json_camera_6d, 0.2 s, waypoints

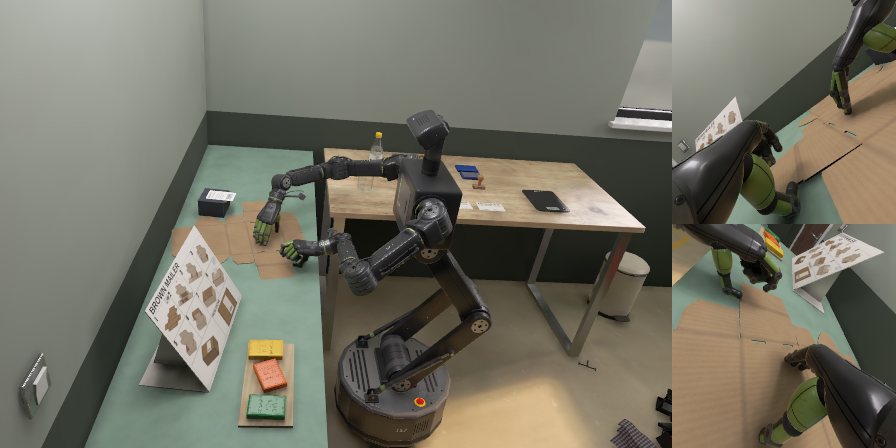R -264 50 2090, -12 87 48, -34 42 -84, 96, tips 16 -10 122, 21 106 124, 4 107 125, -13 107 122, -28 104 102. L -183 138 1933, -69 67 27, 71 54 46, 30, tips 17 -13 113, 17 -73 108, 6 -44 74, -10 -40 66, -22 -39 60. Base. Camera 1130, 9 -86 -50
{"right": {"position": [-0.264, 0.050, 2.090], "rotation": [0.931, 0.264, -0.250, -0.345, 0.421, -0.839], "gripper": 0.096, "thumb": [0.016, -0.010, 0.122], "index": [0.021, 0.106, 0.124], "middle": [0.004, 0.107, 0.125], "ring": [-0.013, 0.107, 0.122], "little": [-0.028, 0.104, 0.102]}, "left": {"position": [-0.183, 0.138, 1.933], "rotation": [-0.161, -0.511, 0.845, 0.705, 0.539, 0.461], "gripper": 0.030, "thumb": [0.017, -0.013, 0.113], "index": [0.017, -0.073, 0.108], "middle": [0.006, -0.044, 0.074], "ring": [-0.010, -0.040, 0.066], "little": [-0.022, -0.039, 0.060]}, "base": [0.000, 0.000, 0.000]}

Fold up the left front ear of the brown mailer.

{"right": {"position": [-0.263, 0.058, 2.098], "rotation": [0.933, 0.256, -0.255, -0.347, 0.441, -0.828], "gripper": 0.087, "thumb": [0.016, -0.008, 0.124], "index": [0.021, 0.106, 0.124], "middle": [0.004, 0.099, 0.126], "ring": [-0.013, 0.107, 0.122], "little": [-0.028, 0.104, 0.102]}, "left": {"position": [-0.188, 0.135, 1.932], "rotation": [-0.169, -0.516, 0.840, 0.661, 0.573, 0.485], "gripper": 0.015, "thumb": [0.020, -0.029, 0.100], "index": [0.017, -0.073, 0.108], "middle": [0.006, -0.043, 0.074], "ring": [-0.010, -0.040, 0.066], "little": [-0.021, -0.039, 0.060]}, "base": [0.000, 0.000, 0.000]}
